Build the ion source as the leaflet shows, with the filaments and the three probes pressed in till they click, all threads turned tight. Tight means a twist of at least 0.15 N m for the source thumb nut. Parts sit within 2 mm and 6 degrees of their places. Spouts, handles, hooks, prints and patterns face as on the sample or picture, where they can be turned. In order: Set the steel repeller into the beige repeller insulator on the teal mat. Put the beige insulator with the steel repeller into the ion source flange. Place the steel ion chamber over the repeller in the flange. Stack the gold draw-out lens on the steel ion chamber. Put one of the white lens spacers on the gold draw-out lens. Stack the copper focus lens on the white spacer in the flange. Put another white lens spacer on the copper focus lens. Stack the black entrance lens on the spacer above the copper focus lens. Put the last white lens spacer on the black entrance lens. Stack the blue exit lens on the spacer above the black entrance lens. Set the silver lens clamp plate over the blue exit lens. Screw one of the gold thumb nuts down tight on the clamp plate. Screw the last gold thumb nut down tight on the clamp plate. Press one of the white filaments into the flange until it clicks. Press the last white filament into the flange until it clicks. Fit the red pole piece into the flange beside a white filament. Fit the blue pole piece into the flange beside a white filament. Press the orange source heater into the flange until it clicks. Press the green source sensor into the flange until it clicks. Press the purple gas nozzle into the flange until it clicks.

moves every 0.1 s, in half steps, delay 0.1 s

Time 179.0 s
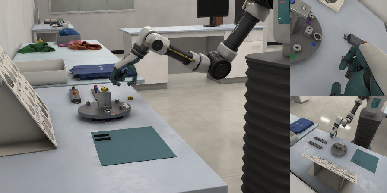C514 R478586620499600500400499497015t517526606i518568608m506543574r490540566l479539560e574568640

R522540561
R514538531
R505526509
hold
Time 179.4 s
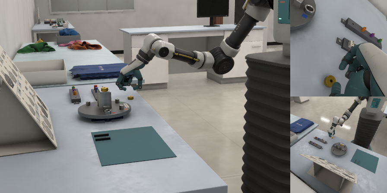C514 R482594633500600500400500492015t517526606i518568608m506543574r490540566l479539560e581566657

R502498499
hold
hold
R502502499
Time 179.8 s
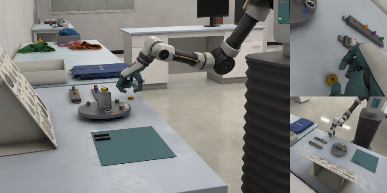C514 R482596633500600500400500492015t517526606i518568608m506543574r490540566l479539560e582566658

R502512499
R503518501
R503520501
R502518499
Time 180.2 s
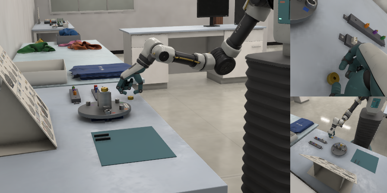C514 R482598634500600500400500493015t517526606i518568608m506543574r490540566l479539560e583567657

R502518499
R502512499
hold
hold
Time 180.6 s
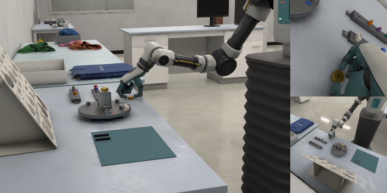C514 R482602634500600500400500493015t517526606i518568608m506543574r490540566l479539560e583568656

hold
Rt500505500i500495500
hold
Ri500495500
Rt500498499i500499499
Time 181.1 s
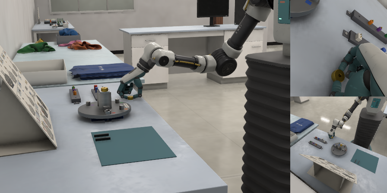C514 R482602634500600500400500493010t517529607i517565608m506543574r490540566l479539560e583568656

Rt501501499i501496498m500500499r500500499l500500499
Rt501505497i501494496m500500497r500500497l501500497
Rt501507497i501493497
Rt500508497i501493497m500500497r500500497l501500497
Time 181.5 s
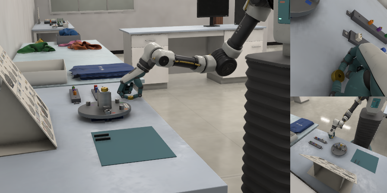C514 R482602634500600500400500493009t518529606i518563607m506544572r490540564l479539558e583568656

Rm500500497r500500497
Ri501492497m500500497l500500498
R502494499m500500497r500500497l500500498
R502492499
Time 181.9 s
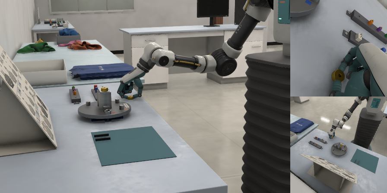C514 R482602634500600500400500493008t517530606i518563608m506544568r491540561l479539555e583568656

R501486497500498500500m500500497r500501497l500501498
R497478488500494500500
R492470475500488500500m500500497r499501498l500501498
R480458451500476500500
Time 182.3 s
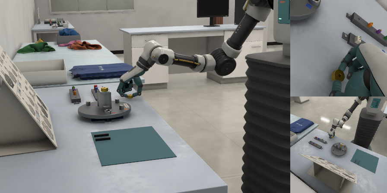C514 R482600633500600500400500490008t517530606i518563608m506544565r491541558l479540553e583568656

R472448433500466500500
R464440419500460500500m500501499r500502499l500501499
R464442419500458500500
R465440418500458500500
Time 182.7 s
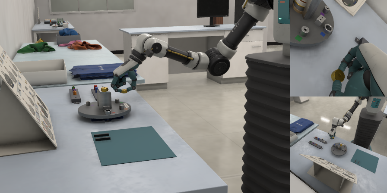C514 R477592622500600500404500472009t517530606i518563608m506544563r490541557l478541551e574566648

R465438418500458500500
R464438417500458500500
R464440417500458500500
R464438417500458500500
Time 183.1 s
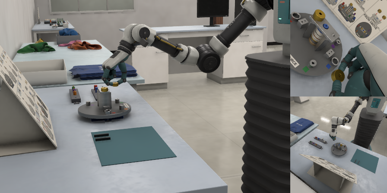C514 R468580604500600500418500443009t517530606i518563608m506545563r490543556l478542551e562560634

R466442420498458501500
R468456426498460501500
R475478438499464503500
R484508458501478502500
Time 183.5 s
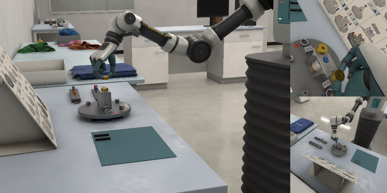C514 R461571589500600500436500423009t517530606i518563608m506545563r490543556l478542551e551548621

R494530478
R500528493
hold
hold
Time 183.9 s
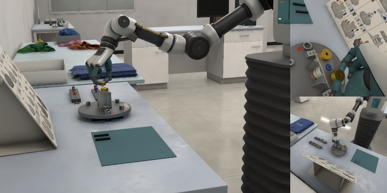C514 R460576585500600500442500419009t517530606i518563608m506545563r490543556l478542551e548544616

hold
R503500501497500499500
R503504501496500500500
R503508501
R503506501498500501500
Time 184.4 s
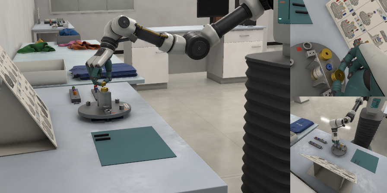C514 R459576585500600499442499419009t517530606i518563608m506545563r490543556l478542551e549544617

R502502499
hold
hold
hold
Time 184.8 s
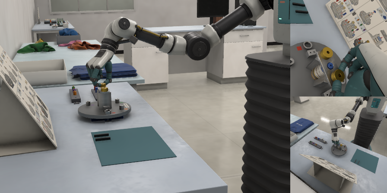C514 R459577586499600498442498419009t517530606i518563608m506545563r490543556l478542551e549545617

R502500499500506500500
R502502499500542500500
R504502500500582500500
R504502500500612500500
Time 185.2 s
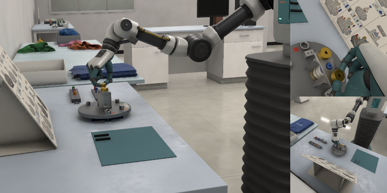C514 R459577586499600498430498429009t517530606i518563608m506545563r490543556l478542551e550547617

R504500500500622500500
R506500499500624500500
R506500499500622500500
R506500499501602502500
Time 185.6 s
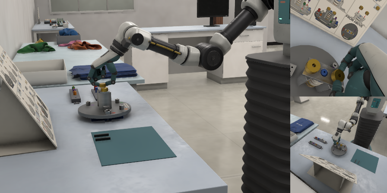C514 R460577586498600498400498499009t517530606i518563608m506545563r490543556l478542551e559554606

R504500500503560501500
hold
hold
R502500499500502500500
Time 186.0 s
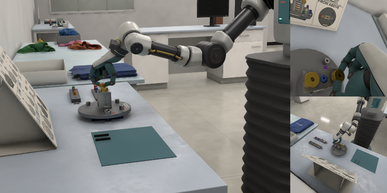C514 R460577586498600500406498535009t517530606i518563608m506545563r490543556l478542551e559551598

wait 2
Rt501505498i501493497
Rt500502499i500497499
Rt500499500i500501500
Rt500497500i500503500
Rt499494502i499505500
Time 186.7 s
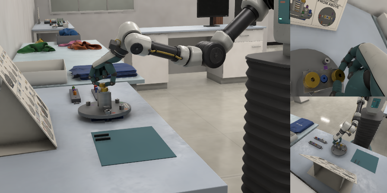C514 R460578586498600500406498535009t517530606i518564608m506545563r490543556l478542551e559551598

Rt498486502i498516500m500499505r500498503l500499501
Rt498483510i498519512m500500506r500498506l501498505
R504494500t498485512i499514512m500500506r500498506l500499504
Ri500505508m500500506r500500503l500499503
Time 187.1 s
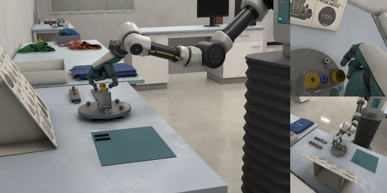C514 R460578586498600500406498535031t515516611i515580612m506544567r490541559l478540553e559551598

Ri500502503m500499505r500500502l500500502
Rr500500502
Rt501499500r500500502l500500502
R502494499r500500502
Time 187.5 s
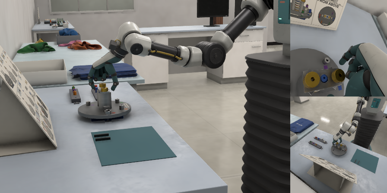C514 R460578586498600500406498535043t514507620i515587621m506543574r490540564l478540557e559551598

R502484499t501499500r500500502l500500502
R502472499500498500500
R504470500500490500500m500500501l501500501
R507474500500480500500
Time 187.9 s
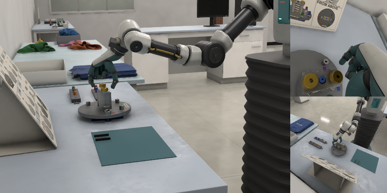C514 R460576586498600500406498535044t515506620i515587621m506543574r490540566l478540559e559550598

R510484501502470499500
R508488502502462499500
R508494502500460500500
R510496501500460500500
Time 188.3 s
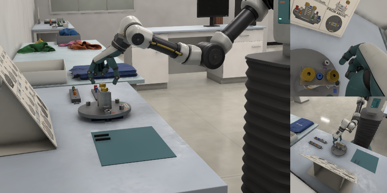C514 R461573586498600500401498514044t515506620i515587621m506543574r490540566l479540559e559552601

R511496503500460500500
R510494501502460499500
R510496501501460497500
R510496501499460498500
